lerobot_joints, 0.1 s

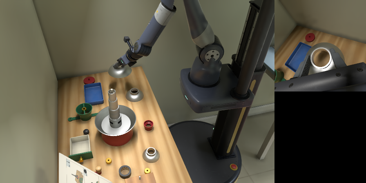R joints 9 33 117 -109 28 -40, 480 -167 177, 49 -53 -69, -73 -68 0, 54. Torso joints 524. Camera 533 939 942, -10 -74 -66, -99 15 -3
{"j1.pos": 9.1, "j2.pos": 33.3, "j3.pos": 117.2, "j4.pos": -109.2, "j5.pos": 27.9, "j6.pos": -40.2, "grip.pos": 49, "t1.pos": 523.9}

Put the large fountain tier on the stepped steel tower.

{"j1.pos": 3.8, "j2.pos": 26.5, "j3.pos": 117.6, "j4.pos": -96.6, "j5.pos": 26.6, "j6.pos": -54.1, "grip.pos": 41, "t1.pos": 523.8}
